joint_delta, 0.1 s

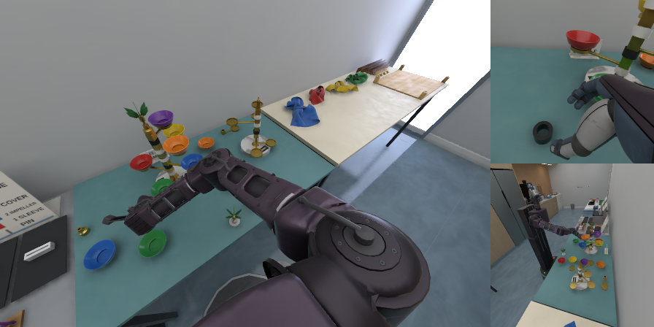R joints 70 2 -110 77 21 -65 146, 555 122 79, 27 46 -85, 86 -50 0, 54, tips 13 6 104, 20 72 106, 5 73 105, -9 34 55, -18 32 50. Torso joints 680. Base. Head -36 49. Camera 115 -46 658, 53 -38 -76, -58 -81 0

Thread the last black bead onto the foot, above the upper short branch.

R468481516445482524479488t500507500i500496500m500496500r500500500l500500500 T501 B500500500 E500500
